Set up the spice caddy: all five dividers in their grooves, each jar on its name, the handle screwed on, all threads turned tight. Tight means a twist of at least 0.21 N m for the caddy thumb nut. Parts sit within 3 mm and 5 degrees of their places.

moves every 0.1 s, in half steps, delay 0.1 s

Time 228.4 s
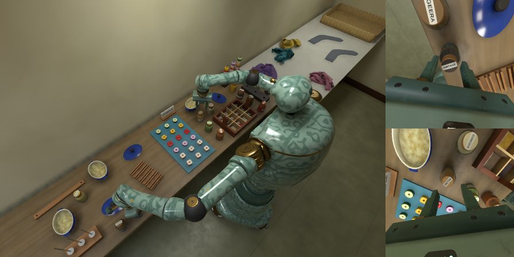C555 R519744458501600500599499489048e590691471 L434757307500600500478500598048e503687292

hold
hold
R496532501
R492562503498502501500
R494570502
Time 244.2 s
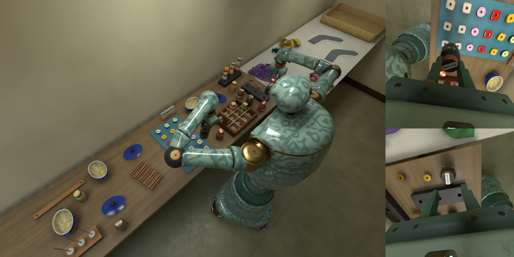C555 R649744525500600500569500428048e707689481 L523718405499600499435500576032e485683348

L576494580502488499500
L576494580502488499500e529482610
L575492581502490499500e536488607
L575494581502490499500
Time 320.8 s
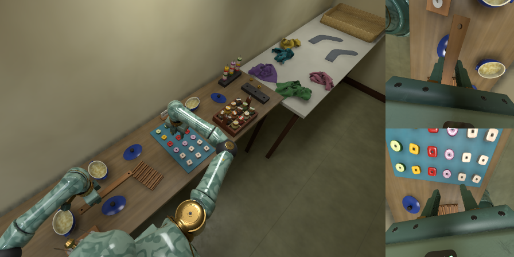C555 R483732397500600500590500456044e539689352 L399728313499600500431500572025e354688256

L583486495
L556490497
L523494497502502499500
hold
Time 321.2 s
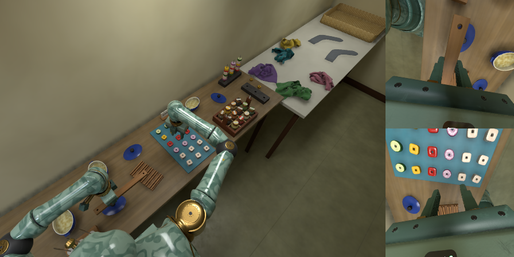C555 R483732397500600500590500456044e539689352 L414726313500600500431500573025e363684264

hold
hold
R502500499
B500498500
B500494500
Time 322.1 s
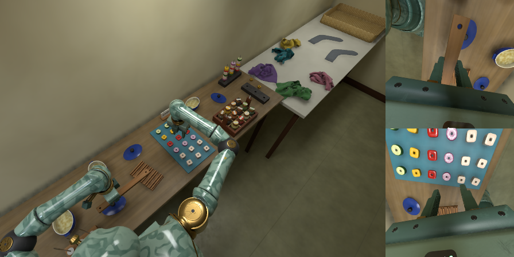C555 R485732400500600500590500456044e542689355 L417726315500600500432500573025e365684266

B500479500
B500477500
B500473500
B501470500
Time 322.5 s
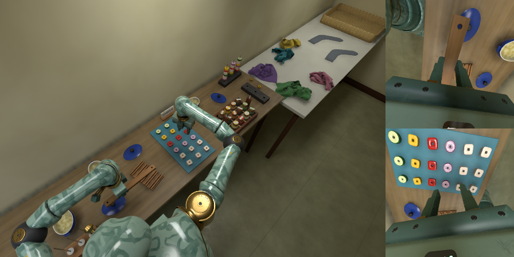C555 R492732406500600500590500456044e548689361 L424726321500600500432500573025e372684272

B501468500
B500466500
B500463500
B500461500
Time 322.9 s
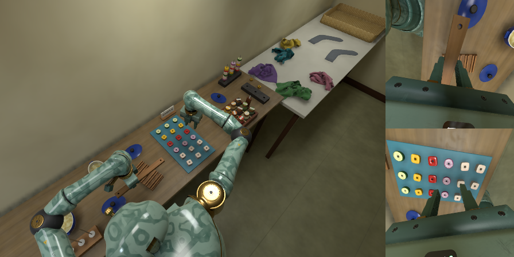C555 R502732416500600500590500456044e559689371 L434726331500600500432500573025e382684282

B500459500
B500457500
B500455500
B500454500
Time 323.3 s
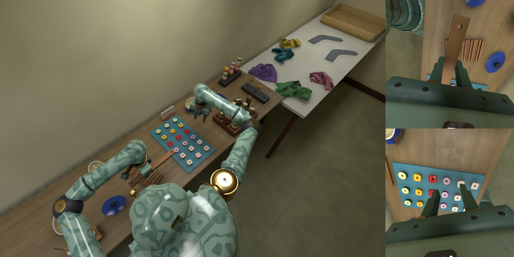C555 R516732428500600500590500456044e572689383 L447726343500600500432500573025e396684294

B501452500
B501450499
B500449499
B500448500
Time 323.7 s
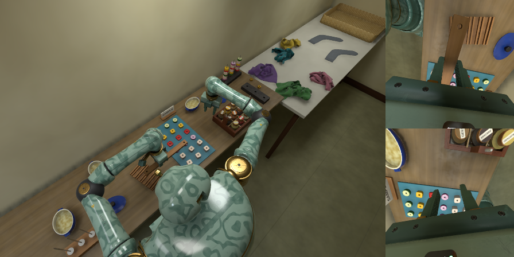C555 R531732442500600500590500456044e588689397 L463726358500600500432500573025e411684309

B500447500
B500446500
B500446500
B501446500
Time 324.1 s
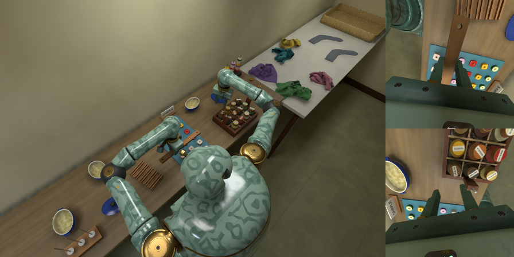C555 R551732460500600500590500456044e609689417 L482726376500600500432500573025e433684329

B501445500
B500446500
B500446500
B500446500
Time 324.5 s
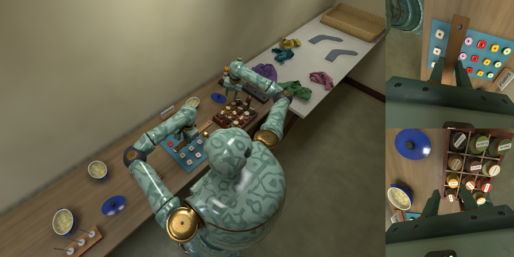C555 R569733477500600500590500456044e627689434 L500726392500600500432500573025e451684345

B500446500
B501447500
B501449500
B500449500
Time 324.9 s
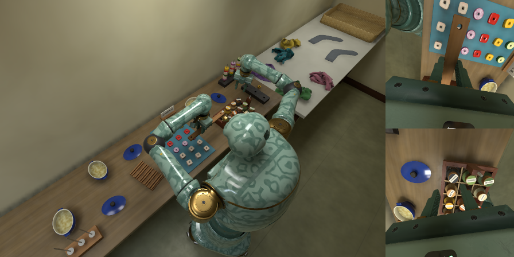C555 R584732491500600500590500456044e640689446 L516726406500600500432500573025e464684358

B500450500
B500452500
B500454500
B500455500
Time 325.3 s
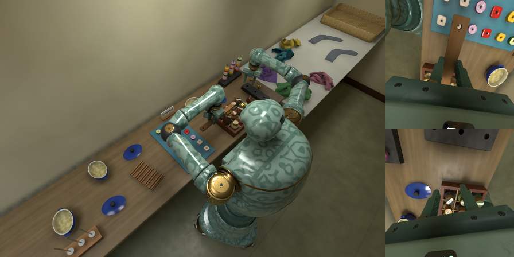C555 R601732506500600500590500456044e656689461 L532726421500600500432500573025e480684373

B501457500
L502498499 B501459500
B500461499
B500464500
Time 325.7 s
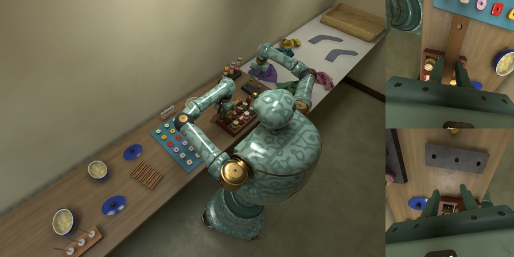C555 R616732521500600500590500456044e674689477 L547726436500600500432500573025e497684389

B500466500
B500468500
B500471500
B500474500
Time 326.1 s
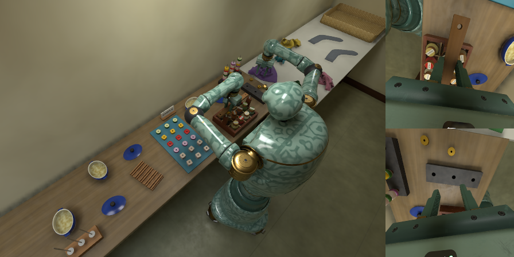C555 R626732529500600500590500455044e682689484 L557726445500600500432500573025e506684396

B500476500
B500479500
B500482500
B500486500
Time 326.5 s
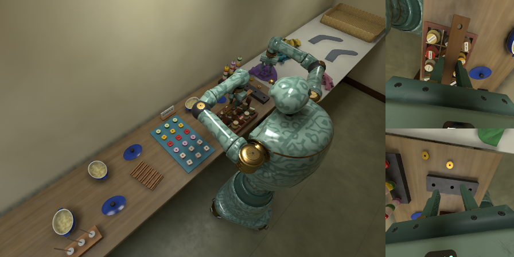C555 R635732537500600500590500455044e691689493 L566726453500600500432500573025e515684405

B500489500
B500491500
B500494500
hold
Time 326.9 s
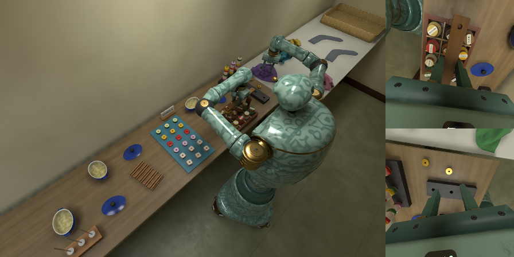C555 R638732540500600500590500455044e694689495 L569726456500600500432500573025e517684407

hold
hold
hold
hold
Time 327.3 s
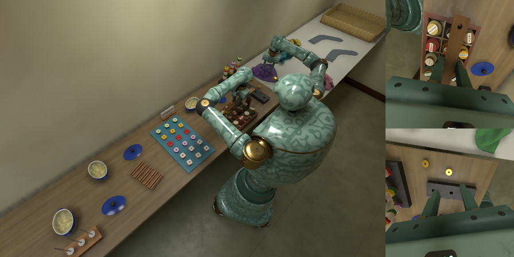C555 R638732540500600500590500455044e694689496 L569726456500600500432500573025e518684407

hold
hold
R497522500 L497506492503500498500
R497548502 L494512487505500493500
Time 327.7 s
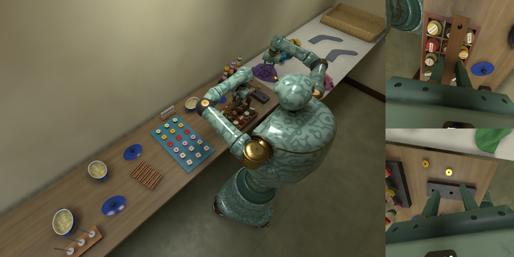C555 R638732541500600500590500455044e694689496 L569726456500600500432500573025e518684407

R495564504 L497520490
R494570502 L499524496
R498562501 L502516499
R500548500
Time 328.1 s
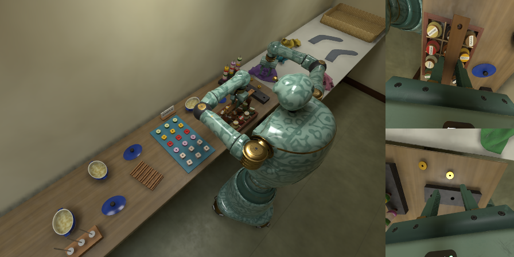C555 R637748541500600499590500456044e694693496 L568731454502600502432500573025e515689405

R502526499
hold
hold
hold
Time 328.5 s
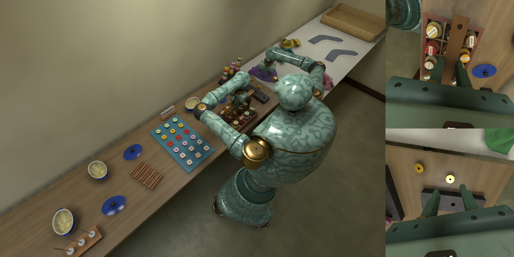C555 R637753541500600500590500455044e694694496 L569731454502600502432500573025e515689405

R499526498 L502504499
R499558496 L500512497
R499574496502500499500 L499514498502500499500
R499574496 L500512500
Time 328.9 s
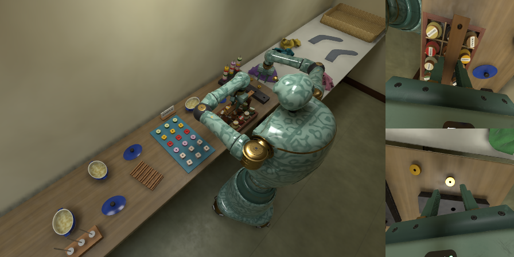C555 R637761541500600500589500455044e693696496 L569733454503600502432500573025e515690405

R499564496 L501506502502500499500
R502550499 L501504502502500499500
R502528499 L497502500
R499508498
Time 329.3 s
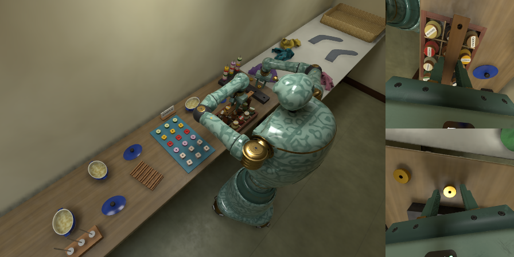C555 R637774541500600500590500455044e692700496 L568734455503600503432500573025e515693405

L498500494
L501500494
L502500496
L505502496500498500500
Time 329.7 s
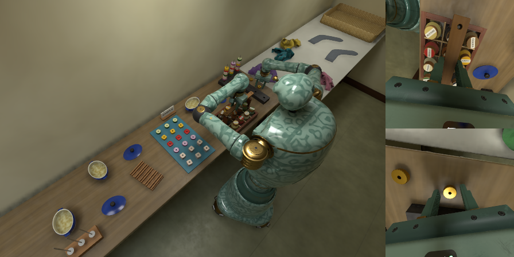C555 R637775541500600500590500455044e691701496 L568735454503600504432500573025e514693404

L504502499
L504502502
L501504502
L499506498
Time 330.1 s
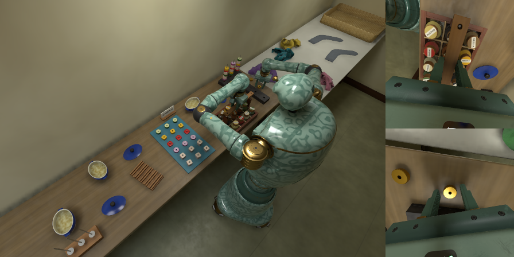C555 R637775541500600500590500455044e691701496 L569735455503600503431500573025e515693405

L499508498500498500500
L499506498498498501500
L502504499498500501500
L502502499498502501500
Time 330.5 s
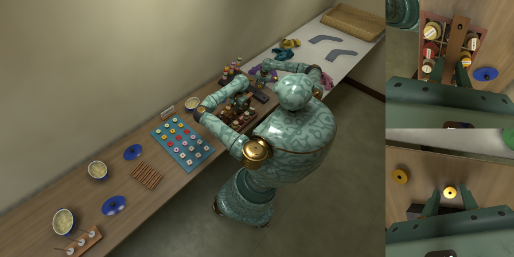C555 R637775541500600500590500455044e691701496 L568737455503600503431500572025e515694405

L500502497498504501500
hold
L502500499500502500500
L503500498
L502502499
